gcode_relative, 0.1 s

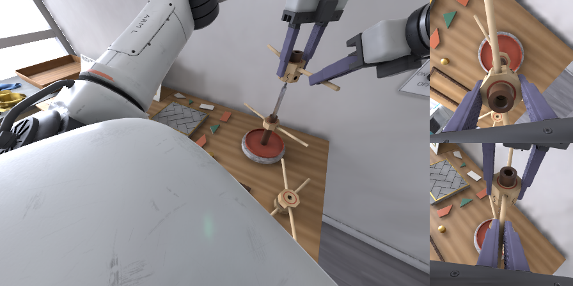R 543 196 386, 27 65 -71, 93 -38 0, 9. L 581 290 365, 0 0 -100, 93 -38 0, 57. Base. Head 53 49. Camera 118 62 557, 40 53 -75, 80 -61 0

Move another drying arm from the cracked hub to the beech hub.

T1 G91 G1 X0.2 Y0.4 Z-0.3 A0.0 B0.0 C0.0 S0.0
T2 G91 G1 X0.0 Y0.0 Z0.0 A0.0 B0.0 C0.0 S47.1
